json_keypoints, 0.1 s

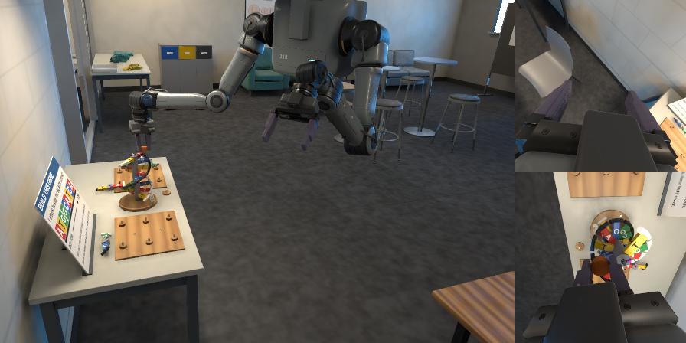R 436 -539 262, 0 0 -100, 94 -35 0, 31. L 573 314 548, 73 18 -65, 24 -97 0, 94. Base. Camera 1301 844 854, -70 -59 -40, -66 75 4
{"right": {"points": [435.7, -539.8, 382.0, 412.5, -530.6, 262.0, 459.9, -548.2, 262.1]}, "left": {"points": [484.4, 291.7, 626.2, 586.3, 258.4, 547.7, 558.8, 369.0, 547.8]}, "base": [0.0, 0.0, 0.000]}

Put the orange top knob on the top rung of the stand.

{"right": {"points": [450.8, -555.1, 394.0, 441.1, -553.8, 274.0, 461.0, -555.5, 274.1]}, "left": {"points": [484.5, 291.6, 626.2, 586.3, 258.3, 547.7, 558.8, 368.9, 547.8]}, "base": [-0.1, 0.0, 0.000]}
